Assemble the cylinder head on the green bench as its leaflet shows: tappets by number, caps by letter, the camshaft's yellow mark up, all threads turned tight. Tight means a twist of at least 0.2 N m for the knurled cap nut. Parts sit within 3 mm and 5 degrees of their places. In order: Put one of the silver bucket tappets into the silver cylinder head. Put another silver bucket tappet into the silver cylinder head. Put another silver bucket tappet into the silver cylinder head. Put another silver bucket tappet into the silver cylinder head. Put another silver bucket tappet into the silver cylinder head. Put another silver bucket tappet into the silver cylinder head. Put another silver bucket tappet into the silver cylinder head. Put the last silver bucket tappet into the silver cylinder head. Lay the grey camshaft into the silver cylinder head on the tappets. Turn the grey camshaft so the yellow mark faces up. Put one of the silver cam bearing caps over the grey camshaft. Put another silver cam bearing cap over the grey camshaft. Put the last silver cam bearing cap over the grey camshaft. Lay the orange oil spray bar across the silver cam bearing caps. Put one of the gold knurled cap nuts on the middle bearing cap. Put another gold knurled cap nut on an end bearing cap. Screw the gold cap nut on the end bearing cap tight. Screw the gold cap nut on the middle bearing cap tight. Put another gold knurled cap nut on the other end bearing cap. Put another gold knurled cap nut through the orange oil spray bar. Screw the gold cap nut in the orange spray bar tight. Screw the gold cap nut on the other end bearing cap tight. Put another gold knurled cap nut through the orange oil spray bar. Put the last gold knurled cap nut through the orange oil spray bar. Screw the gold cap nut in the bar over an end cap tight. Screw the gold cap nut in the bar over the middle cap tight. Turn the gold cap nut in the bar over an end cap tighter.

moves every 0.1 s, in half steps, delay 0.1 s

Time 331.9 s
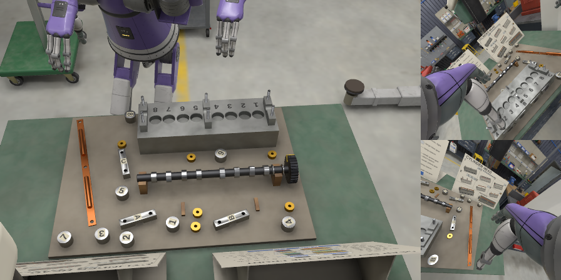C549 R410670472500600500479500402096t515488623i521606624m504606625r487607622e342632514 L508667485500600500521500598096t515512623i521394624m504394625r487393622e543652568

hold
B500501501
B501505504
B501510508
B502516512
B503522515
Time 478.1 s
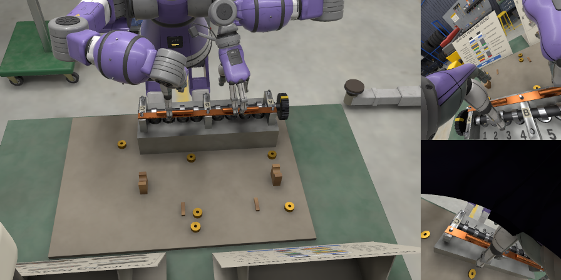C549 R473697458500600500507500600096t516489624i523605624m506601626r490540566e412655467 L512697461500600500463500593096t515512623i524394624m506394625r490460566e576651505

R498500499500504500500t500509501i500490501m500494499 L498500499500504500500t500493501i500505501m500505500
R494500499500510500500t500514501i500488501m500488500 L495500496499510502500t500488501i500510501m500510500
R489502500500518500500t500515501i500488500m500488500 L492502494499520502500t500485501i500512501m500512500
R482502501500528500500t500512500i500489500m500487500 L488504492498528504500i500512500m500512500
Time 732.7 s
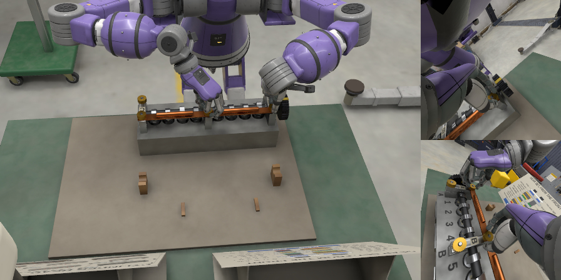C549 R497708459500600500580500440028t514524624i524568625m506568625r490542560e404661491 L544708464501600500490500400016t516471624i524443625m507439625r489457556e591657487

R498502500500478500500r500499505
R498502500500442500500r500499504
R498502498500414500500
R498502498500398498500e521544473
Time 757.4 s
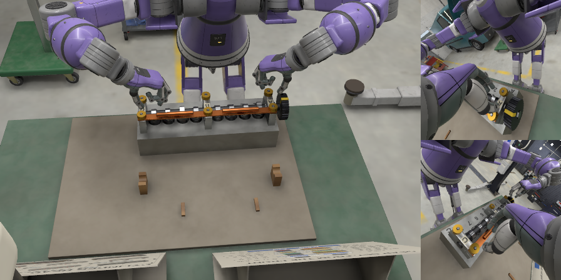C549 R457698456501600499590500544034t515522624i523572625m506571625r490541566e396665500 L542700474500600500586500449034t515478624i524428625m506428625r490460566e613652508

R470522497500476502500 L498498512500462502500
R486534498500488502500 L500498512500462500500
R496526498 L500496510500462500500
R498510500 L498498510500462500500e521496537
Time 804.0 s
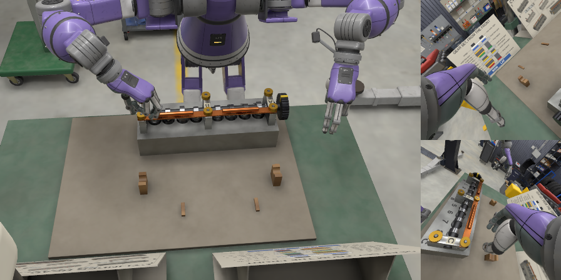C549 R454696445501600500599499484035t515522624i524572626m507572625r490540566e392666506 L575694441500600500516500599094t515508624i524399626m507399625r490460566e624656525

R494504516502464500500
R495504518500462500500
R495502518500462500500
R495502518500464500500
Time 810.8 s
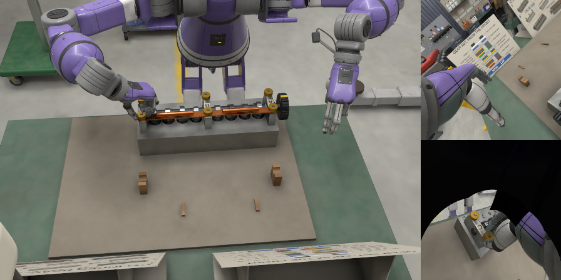C549 R451708455500600500582500557016t515530624i524562625m506562625r490540563e396671499 L575694441500600500516500599094t515508624i524399626m507399625r490460566e624656525

R500498500500524500500
R500500500500536500500t503523492m499488495r500500497
R500500500500540500500t504526490i497486495m499486494r500501497
R500500500500542500500t506530488i497485494m499484492e479494533
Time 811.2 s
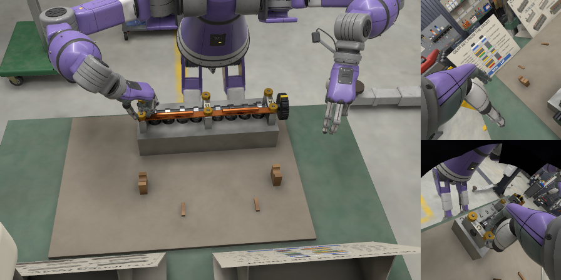C549 R451708455500600500589500545016t513531624i524562626m506563626r490540560e394671502 L575694441500600500516500599094t515508624i524399626m507399625r490460566e624656525

R500500500500540500500t509533486i497484494m499483492r500501498
R500500498500540500500r500501498
R500498498500540500500t512532486
R502498500498542500500t513531487r500501499
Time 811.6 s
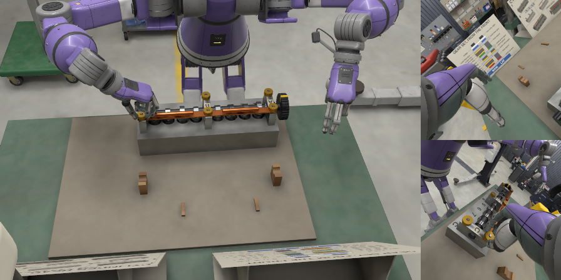C549 R451708455500600501598500518014t509532623i526561625m505562625r490542557e390670508 L575694441500600500516500599094t515508624i524399626m507399625r490460566e624656525

R500500502498542500500t514529488m501486493r500501499
R500498502500532500500t515528489i495485494m501487494
R500498502500516500500t516527489i495486494m500488494
Rt516525490m499488494
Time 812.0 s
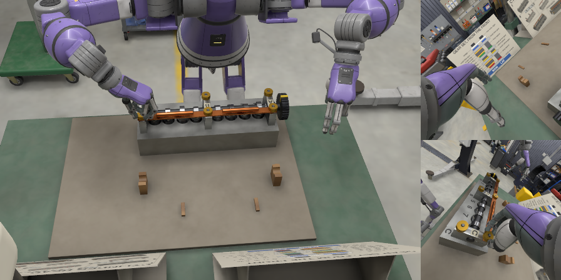C549 R451708455500600500600500491014t508532623i526561625m506561625r490543555e387671514 L575694441500600500516500599094t515508624i524399626m507399625r490460566e624656525

R500500502t515525491i497486495m500489495
Rt514526490
Rt507514497i498493498m500494498
Rt498500500i499500500m499499500
Rt498499500i499501500m499500500
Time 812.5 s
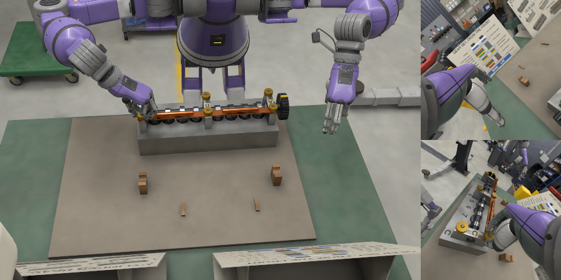C549 R451708455500600500599500489016t512531624i525562625m506562625r490543555e387671515 L575694441500600500516500599094t515508624i524399626m507399625r490460566e624656525

Rt500499500i499502500m500501500
Rt501499499i500502499m500502499
Rt501498499i500503499m500503499
Rt502494500i500507500m500507500r500499504
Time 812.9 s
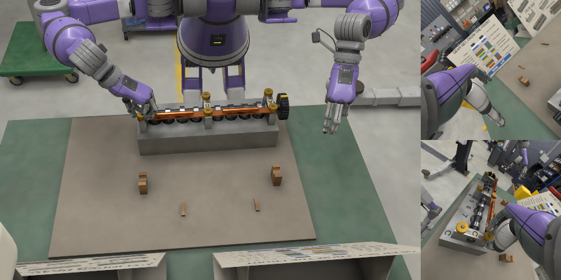C549 R451708455500600500599500489021t510528624i524564625m505564625r490543555e387671515 L575694441500600500516500599094t515508624i524399626m507399625r490460566e624656525

Rt503495500i500505500m501506500r500499505
Rm501503500r500499505
Rt502500500r500499506
R500488500r500499505
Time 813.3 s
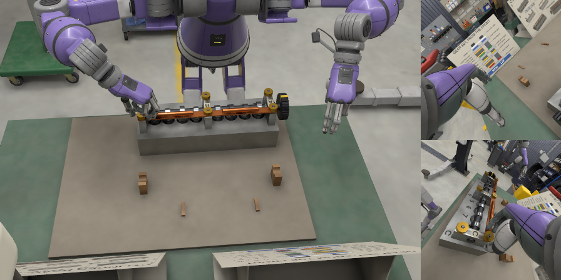C549 R451708455500600500599500489032t513523624i524570625m506570625r490542560e386671515 L575694441500600500516500599094t515508624i524399626m507399625r490460566e624656525

R500470498500502500500r500499504
R504460492500510500500t501500500
R507468482500522500500
R507478476500532500500r500500501
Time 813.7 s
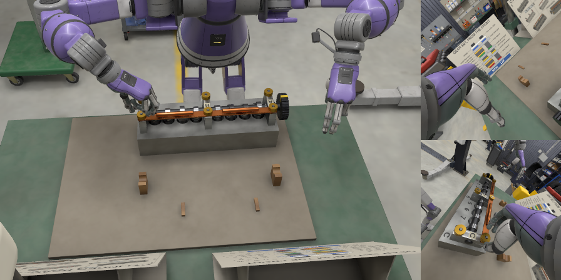C549 R451703455500600500599500486031t514524624i524570625m506570625r490540565e387670514 L575694441500600500516500599094t515508624i524399626m507399625r490460566e624656525

R507486472500536500500
R509490472500536500500
R509490472500536500500e500490496
R509490472500536500500e504488494
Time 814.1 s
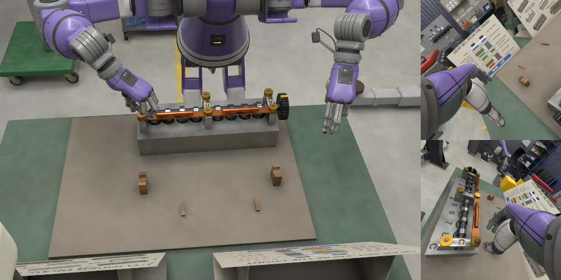C549 R453700449500600501593500463031t515524624i524570625m506570625r490540566e388669513 L575694441500600500516500599094t515508624i524399626m507399625r490460566e624656525

R509490472498536500500e506490494
R509492472498536500500e506492492
R507490472498536500500e506492490
R509490474500536500500e508490488
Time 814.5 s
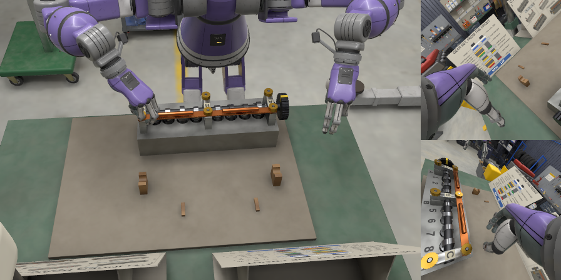C549 R455698443500600500580500440031t515524624i524570625m506570625r490540566e389667511 L575694441500600501516500599094t515508624i524399626m507399625r490460566e624656525

R509492472500536500500
R509492472500536500500
R509490472498536500500
R509490472498536500500
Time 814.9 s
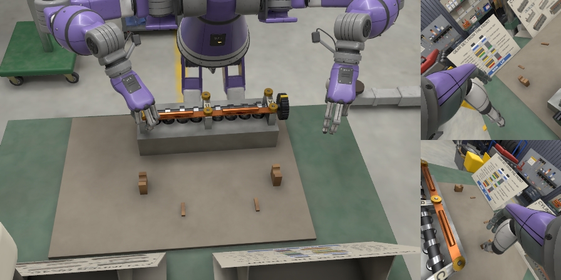C549 R457696438500600501562500421031t515524624i524570625m506570625r490540566e391665508 L575694441500600500516500599094t515508624i524399626m507399625r490460566e624656525

R509490474500536500500
R507492476500532500500
R505494480500524500500
R504496488500514500500
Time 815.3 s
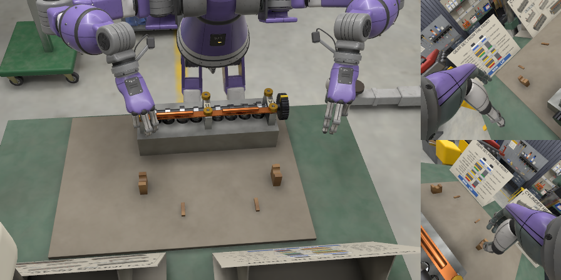C549 R458694432501600500540500408031t515524624i524570625m506570625r490540566e394662503 L575694441500600500516500599094t515508624i524399626m507399625r490460566e624656525

hold
hold
hold
hold
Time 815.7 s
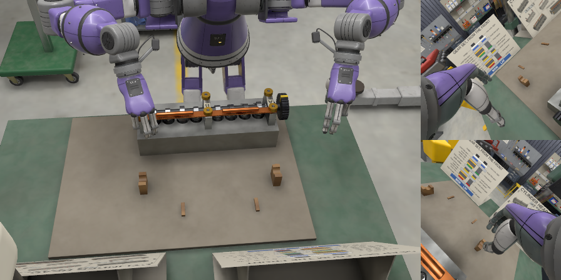C549 R459693430501600500534500406031t515524624i524570625m506570625r490540566e395662502 L575694441500600500516500599094t515508624i524399626m507399625r490460566e624656525

hold
hold
hold
hold
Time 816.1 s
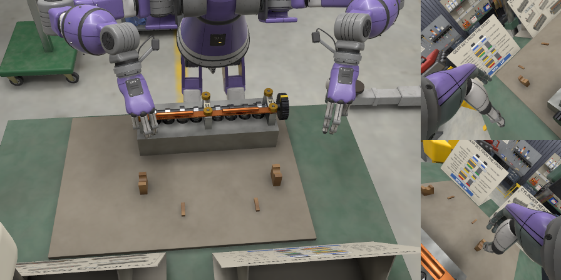C549 R459693430501600500535500406031t515524624i524570625m506570625r490540566e395662502 L575694441500600500516500599094t515508624i524399626m507399625r490460566e624656525

hold
hold
hold
hold
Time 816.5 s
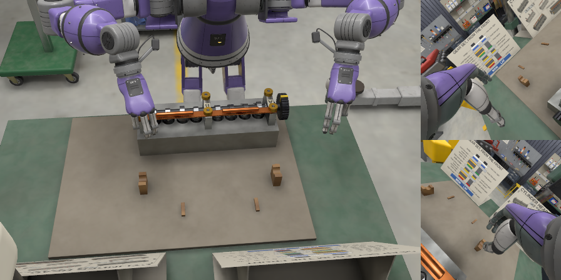C549 R459693430501600500535500406031t515524624i524570625m506570625r490540566e395662502 L575694441500600500516500599094t515508624i524399626m507399625r490460566e624656525

done
